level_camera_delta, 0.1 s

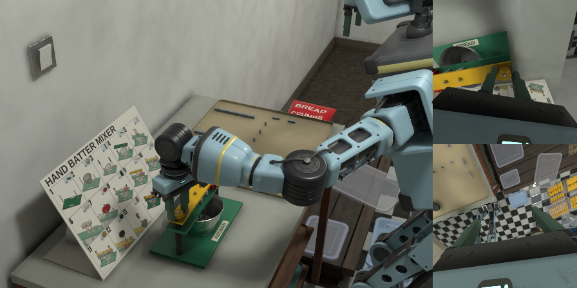R 478 721 1909, 0 100 0, 52 0 86, 110. L -92 913 1125, 1 100 1, -72 1 -69, 34. Base. Camera 1067, 0 53 85, 100 -1 0

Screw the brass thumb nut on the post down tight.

L500500500500500500480
